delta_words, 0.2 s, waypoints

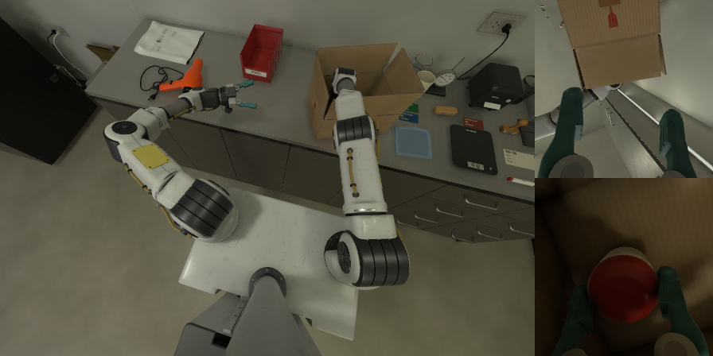R 269 695 618, 4 98 22, 100 -5 1, 60. L -56 580 578, 98 7 17, -13 -41 90, 72. Camera 1606, 0 92 38, 100 0 0

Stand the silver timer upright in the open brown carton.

R right 0 tipaway 0 open 11
